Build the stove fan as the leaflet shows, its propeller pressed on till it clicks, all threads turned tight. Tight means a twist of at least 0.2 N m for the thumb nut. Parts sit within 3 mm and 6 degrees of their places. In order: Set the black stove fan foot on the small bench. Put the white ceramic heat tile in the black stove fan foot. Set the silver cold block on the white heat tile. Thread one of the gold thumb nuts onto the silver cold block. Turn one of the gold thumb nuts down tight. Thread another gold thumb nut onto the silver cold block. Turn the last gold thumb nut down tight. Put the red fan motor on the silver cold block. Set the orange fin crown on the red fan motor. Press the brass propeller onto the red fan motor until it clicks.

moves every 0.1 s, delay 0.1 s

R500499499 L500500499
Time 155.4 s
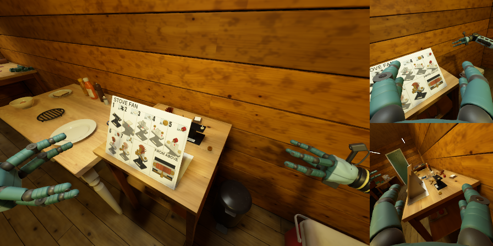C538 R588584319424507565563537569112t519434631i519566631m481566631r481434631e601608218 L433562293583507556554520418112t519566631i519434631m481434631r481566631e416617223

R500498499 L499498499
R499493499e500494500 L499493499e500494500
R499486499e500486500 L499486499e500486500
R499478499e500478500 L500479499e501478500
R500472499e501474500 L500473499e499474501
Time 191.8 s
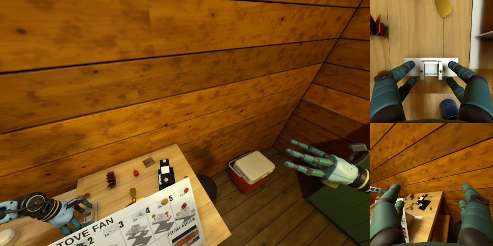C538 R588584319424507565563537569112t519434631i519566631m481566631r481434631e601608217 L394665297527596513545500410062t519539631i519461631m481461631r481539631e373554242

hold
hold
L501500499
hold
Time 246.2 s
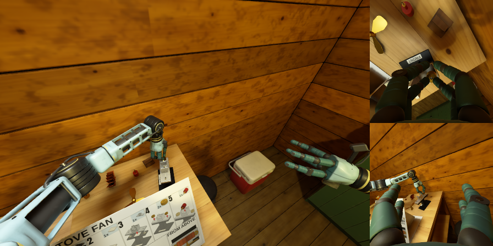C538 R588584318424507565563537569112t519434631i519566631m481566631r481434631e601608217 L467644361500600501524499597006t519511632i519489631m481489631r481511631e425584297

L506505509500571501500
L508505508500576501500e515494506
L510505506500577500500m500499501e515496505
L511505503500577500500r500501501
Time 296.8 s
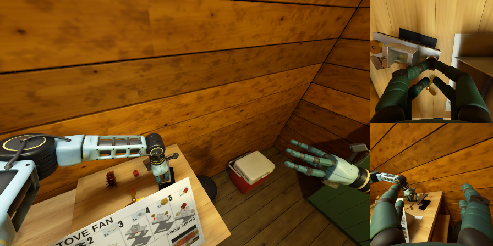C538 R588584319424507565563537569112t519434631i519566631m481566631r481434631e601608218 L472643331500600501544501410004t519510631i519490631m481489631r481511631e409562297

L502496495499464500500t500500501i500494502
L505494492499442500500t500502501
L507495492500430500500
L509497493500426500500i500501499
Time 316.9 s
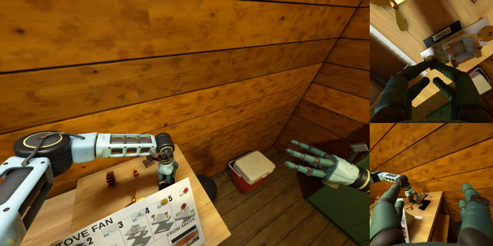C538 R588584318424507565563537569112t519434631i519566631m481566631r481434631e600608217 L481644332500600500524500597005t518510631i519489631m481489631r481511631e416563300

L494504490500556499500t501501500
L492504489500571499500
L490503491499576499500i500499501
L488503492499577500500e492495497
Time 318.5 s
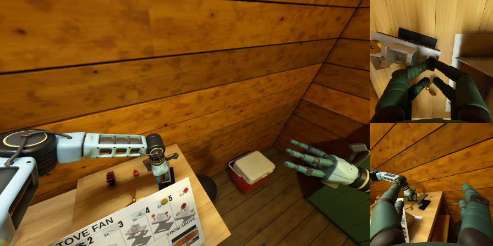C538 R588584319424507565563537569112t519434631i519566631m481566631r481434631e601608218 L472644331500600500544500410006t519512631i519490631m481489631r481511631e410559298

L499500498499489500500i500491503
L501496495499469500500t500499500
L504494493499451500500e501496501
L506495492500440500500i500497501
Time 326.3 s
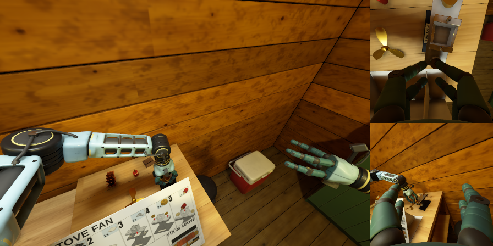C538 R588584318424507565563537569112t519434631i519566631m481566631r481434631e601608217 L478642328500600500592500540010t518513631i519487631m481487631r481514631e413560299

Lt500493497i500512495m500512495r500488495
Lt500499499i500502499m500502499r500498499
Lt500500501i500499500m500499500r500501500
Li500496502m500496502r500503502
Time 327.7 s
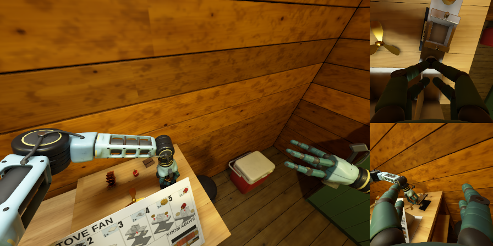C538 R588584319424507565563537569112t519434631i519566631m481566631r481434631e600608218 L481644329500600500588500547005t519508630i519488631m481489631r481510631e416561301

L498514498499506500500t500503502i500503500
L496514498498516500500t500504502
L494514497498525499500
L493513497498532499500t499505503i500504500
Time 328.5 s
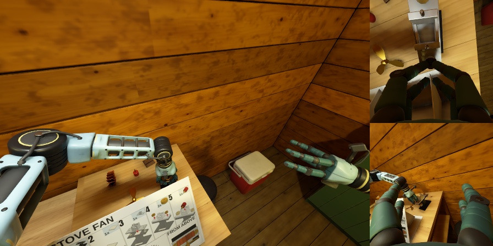C538 R588584319424507565563536569112t519434631i519566631m481566631r481434631e601608219 L479645330500600503600500507006t520509629i519487631m481493630r481507630e414561301

L497513499497506500500t498488495i500524488m500519489r500481489
L497513499497503500500m500518490
Li500525488m500519489
Lt498487494i500526487m500520488r500480488
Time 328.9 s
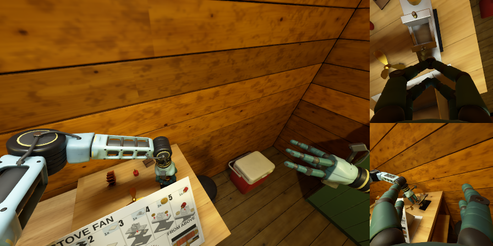C538 R588584319424507565563536569112t519434631i519566631m481566631r481434631e600608219 L479645330500600502600500501006t520509629i519487631m481494629r481505629e414561301

hold
L498511499497500500500
L502506500497498500500t499493497i500520491m500519489r500481489
L502502500t499494498i500518492m500517490r500483490
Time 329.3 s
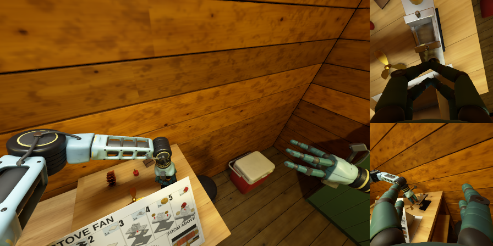C538 R588584319424507565563536569112t519434631i519566631m481566631r481434631e601608218 L479645329500600502600500501000t519504627i519492628m481495629r481505629e414561301

L502499500t499495498i500517492m500516491r500484491
L502498500499500499500t500496499i500516493m500515492r500485492
L501498499t500497499i500514494m500513493r500487493
Lt500498499i500511495m500511494r500489494
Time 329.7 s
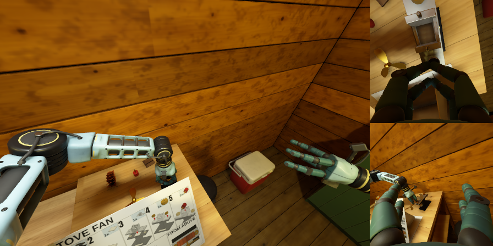C538 R588584319424507565563537569112t519434631i519566631m481566631r481434631e601608217 L479644329500600500600500504000t519504628i519492629m481494629r481505629e414561300

Lt500499500i500508496m500508496r500492496
Lt500506503i500497502m500495502r500505502
hold
Lt500510503i500491502m500490502r500511502
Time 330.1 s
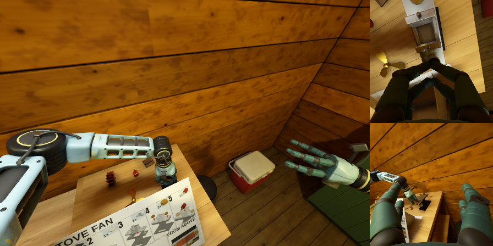C538 R588584318424507565563537569112t519434631i519566631m481566631r481434631e601608217 L479644328500600500600500503000t519508629i519491630m481491630r481508630e414561300

Lt499511502i500492501m500492501r500509501
Lt499511501
L500501499t500509501
Lt500507501
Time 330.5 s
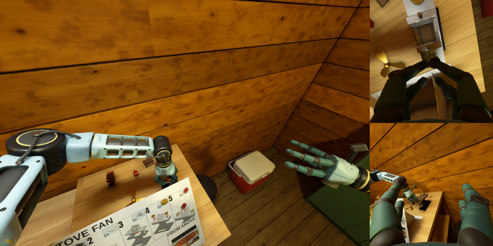C538 R588584318424507565563537569112t519434631i519566631m481566631r481434631e601608217 L479644328500600500600500503016t518516630i519484631m481484631r481516632e414561300

hold
hold
Lt500498501
Lt500496500
hold
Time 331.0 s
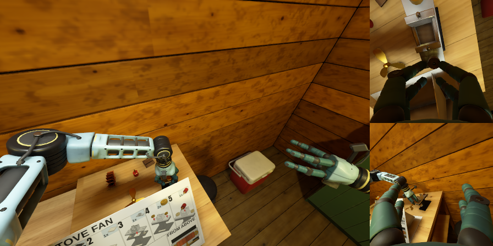C538 R588584318424507565563537569112t519434631i519566631m481566631r481434631e601608217 L479644328500600500600500503019t518519632i519484631m481484631r481517632e414561300

Lt500496499
hold
L498498499
L498496499t500498500
L497494499
L497494498
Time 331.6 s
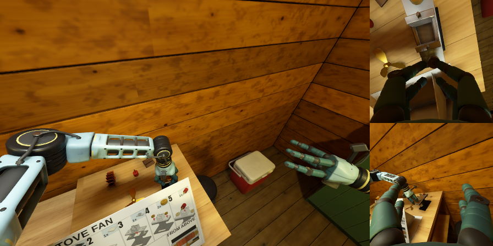C538 R588584318424507565563537569112t519434631i519566631m481566631r481434631e600608217 L479643328500600500600500503017t518516631i519484631m481484631r481517632e413560299

Lt500501500
hold
hold
hold
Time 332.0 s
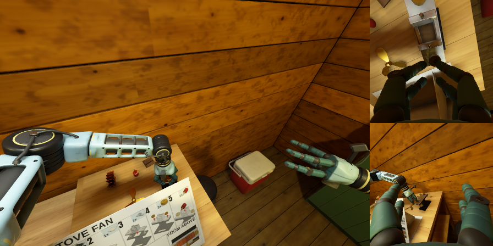C538 R588584318424507565563537569112t519434631i519566631m481566631r481434631e601608217 L479642328500600500600500503017t518516631i519484631m481484631r481517632e413560299

L505499500500487500500t500495500i500506500m500506500r500494500
L510499501500474500500
L511499501500465500500t500497500i500503500m500503500r500497500e512500505
L509499501500466500500t500492497i500512495m500512495r500488495
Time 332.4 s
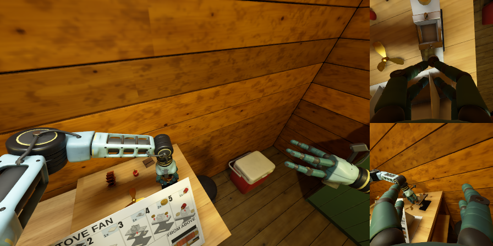C538 R588584318424507565563537569112t519434631i519566631m481566631r481434631e601608217 L482642328500600500597500525008t518512631i519488631m481488631r481512632e415560300

L505499501500473500500t500498500i500501500m500501500r500498500
L502499500500481500500
L500500500500489500500
hold
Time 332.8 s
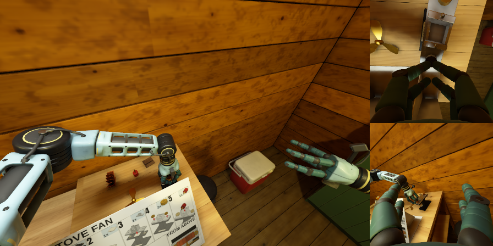C538 R588584318424507565563537569112t519434631i519566631m481566631r481434631e601608217 L483642329500600500587500550004t518510631i519490631m481490631r481510631e417560301

L499500499r500501500
hold
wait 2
L499502499
L499505499
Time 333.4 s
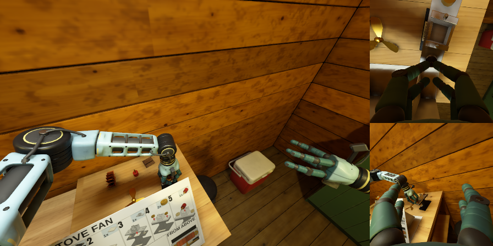C538 R588584318424507565563537569112t519434631i519566631m481566631r481434631e601608217 L483642329500600500586500551005t518510631i519490631m481490631r481510631e417560301

L499508499
L499509499
L499509499
L499511499t500501500
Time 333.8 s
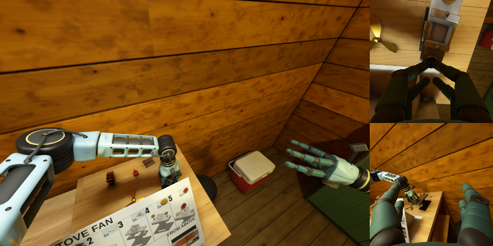C538 R588584319424507565563537569112t519434631i519566631m481566631r481434631e601608218 L483644329500600501586500551004t518510631i519489631m481490631r481510631e417561302

L498513499499502499500
L498514499499505499500
L496513498499515499500
L495513498498525500500i500500501m500502499r500498499
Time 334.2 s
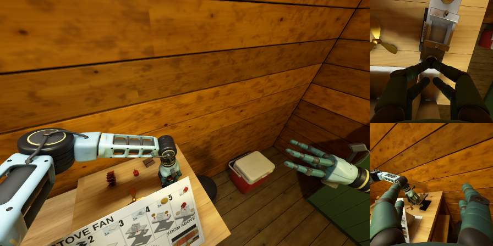C538 R588584319424507565563536569112t519434631i519566631m481566631r481434631e601608219 L483644330500600502589499546005t519510630i519489630m481490631r481510631e417561303

L493513498498532500500t500497499i500506498m500508496r500492496
L493513499498533500500t500493497i500512495m500515493r500486493
L493513499498527500500t499489495i500518492m500519490r500481490
L493512498497518500500t499488494i500519490m500520488r500480488
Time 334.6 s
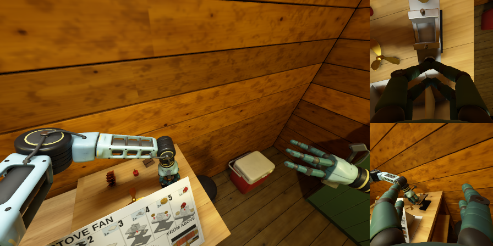C538 R588584319424507565563537569112t519434631i519566631m481566631r481434631e600608218 L482645330500600502599500513000t519506627i519495627m481495629r481506629e416561301

L493510497497510500500t500487494i500520488m500523485r500476485
Lm500524485
L494510497t500489496i500517491m500521488r500479488
Lt499488495i500518490m500522487r500478487
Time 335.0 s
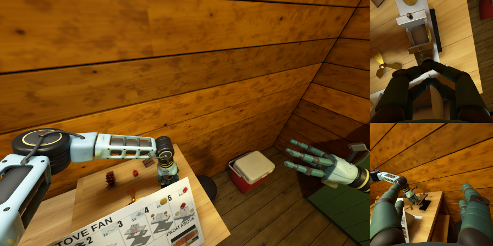C538 R588584319424507565563537569112t519434631i519566631m481566631r481434631e600608218 L481645330501600502600499504000t519506627i519496627m481495629r481505629e415561301

Li500519489m500523486r500477486
Lt499487494i500520488m500524485r500476485
L496509497498498501500t500486494i500521488m500525484r500475484
L498506497498496501500
L498503497498496501500
L498501497i500520488m500524485r500476485
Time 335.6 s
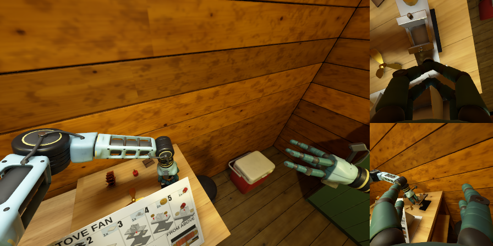C538 R588584319424507565563537569112t519434631i519566631m481566631r481434631e600608218 L482645329501600501600499507000t519506627i519496627m481495629r481505629e415561301

L498500497t499487494i500519488m500523485r500477485
Lt499504503i500493503m500495502r500506502
Lt499501501i500503500m500505498r500496498
Lt500494498i500512495m500514493r500486493
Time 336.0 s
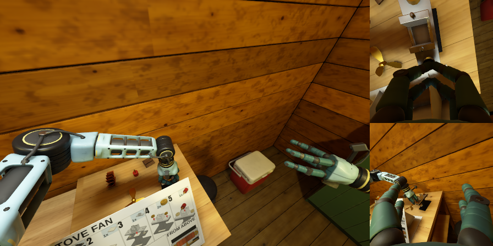C538 R588584318424507565563537569112t519434631i519566631m481566631r481434631e600608217 L482644329500600501600499508000t519507629i519494628m481494630r481507629e416561300

Lt500491496i500517491m500518490r500482490
Lt500493496i500513493m500514492r500485492
Lt500509503i500487503m500489502r500511502
Lt500510503
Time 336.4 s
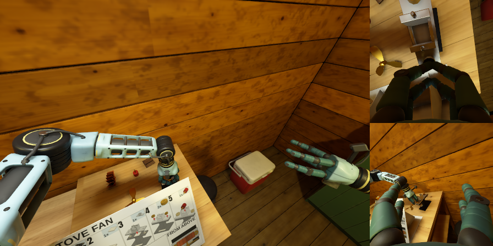C538 R588584318424507565563537569112t519434631i519566631m481566631r481434631e600608217 L482644328500600500600500508000t519507628i519496628m481495629r481506629e416561301

hold
Li500489503
Li500489503
Li500488503
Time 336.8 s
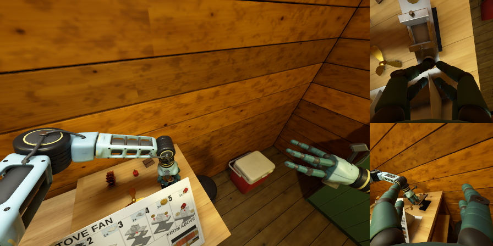C538 R588584318424507565563537569112t519434631i519566631m481566631r481434631e600608217 L482644328500600500600500508011t519517631i519490629m481484631r481516631e416561301

Li500487504
Li500486504
Li500486504
Li500485504
Li500485504
L497502499i500485504
Li500485504
L497501499i500485504
L497498499
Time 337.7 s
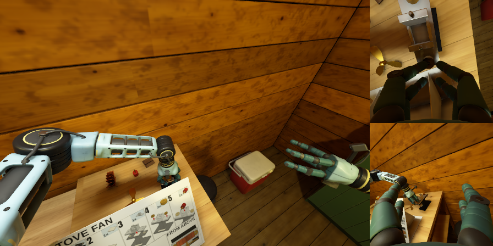C538 R588584319424507565563537569112t519434631i519566631m481566631r481434631e600608217 L482644329500600500600500508016t519517631i519485630m481484631r481516631e416561301

L496496499i500486504
L496493499i500499501
L496493499i500508498
Li500511498
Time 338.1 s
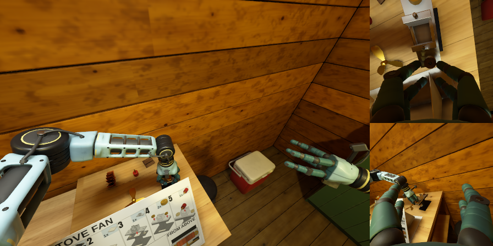C538 R588584318424507565563537569112t519434631i519566631m481566631r481434631e601608217 L481643328500600500600500508027t519517631i519473634m481484631r481516631e415560300

Li500508498
hold
L499500499
hold
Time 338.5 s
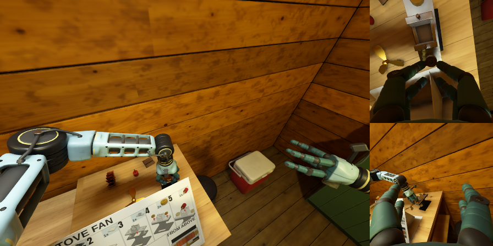C538 R588584318424507565563537569112t519434631i519566631m481566631r481434631e601608217 L481642328500600500600500508018t519517631i519483631m481484631r481516631e415560300

L499499498t500502500i500498500m500497500r500503500
L499496499
L499492499
L499487499
L498481499500501500500
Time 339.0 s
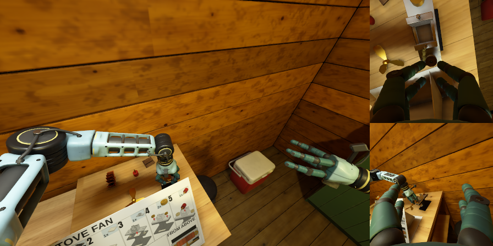C538 R588584318424507565563537569112t519434631i519566631m481566631r481434631e601608217 L481641328500600500600500508022t519519631i519481632m481481631r481519631e414559300

L494467498498506500500
Re500500502 L487453496496513500500e487477494
L473448493493522500500
L458453491491528501500
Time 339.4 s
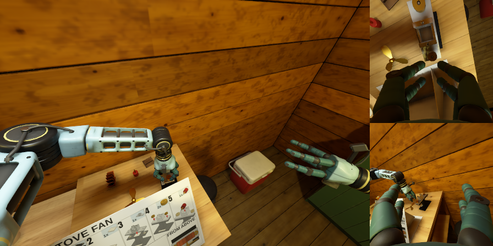C538 R588584318424507565563537569112t519434631i519566631m481566631r481434631e600608217 L479629328500600498600500499022t519519631i519481632m481481631r481519631e410552298

L445468491490533502500
L439483494489535503500
L438498499489536504500
L440509506490536506500
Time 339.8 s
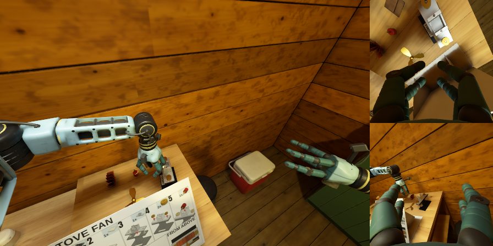C538 R588584318424507565563537569112t519434631i519566631m481566631r481434631e601608217 L462619325495599488593500463022t519519631i519481632m481481631r481519631e400550292

L446519513490537507500
L452525520491537508500
L460531527492537509500e515509512
L467535533493537509500e523509517
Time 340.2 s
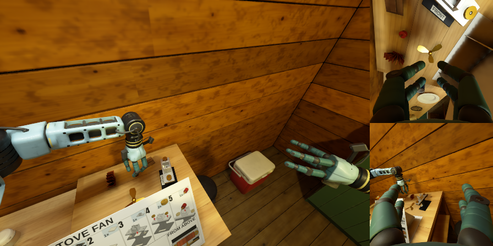C538 R588584318424507565563537569112t519434631i519566631m481566631r481434631e601608217 L444625330482597482570499429022t519519631i519481632m481481631r481519631e399553291

L474539539495537510500
L479542542496537510500
L484545541498535510500
L486546537498533510500
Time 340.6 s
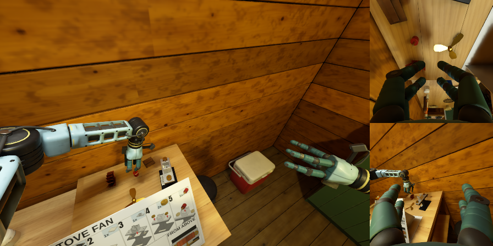C538 R588584318424507565563537569112t519434631i519566631m481566631r481434631e600608217 L435638343465593486535499406022t519519631i519481632m481481631r481519631e410558298

L488544526500528509500
L488538516500523507500
L491525507501515504500
L494513502
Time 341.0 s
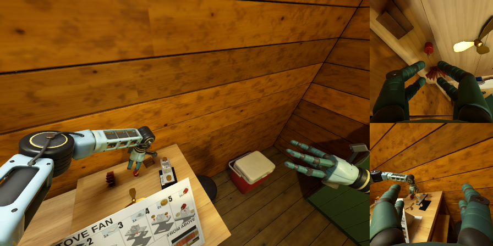C538 R588584318424507565563537569112t519434631i519566631m481566631r481434631e600608217 L431652352454589496506499400022t519519631i519481632m481481631r481519631e417565300

hold
hold
hold
hold
